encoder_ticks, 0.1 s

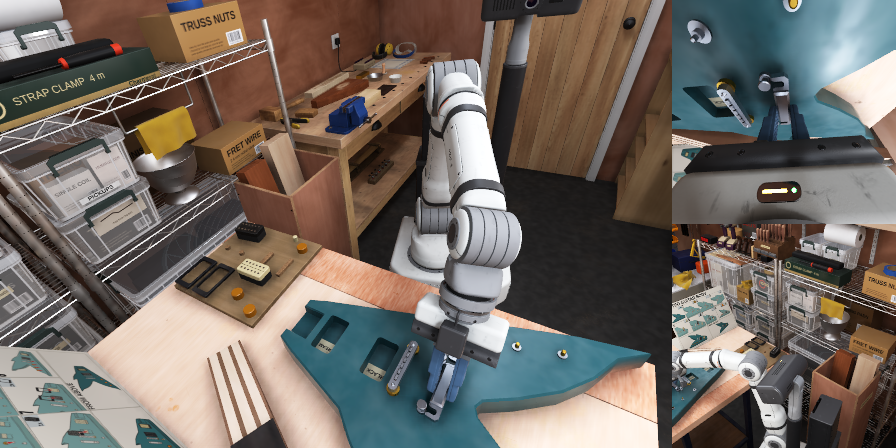R joints -10 10 96 -14 50 32, 625 54 68, 43 -12 -89, 26 97 -1, 17. Torso joints 336. Base. Camera 877 42 561, -72 -32 -61, -31 94 -13
1937,2164,3137,1883,2622,2407,17,336,0,0,2048

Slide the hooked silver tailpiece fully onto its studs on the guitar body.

1949,2159,3145,1889,2616,2394,0,336,0,0,2048
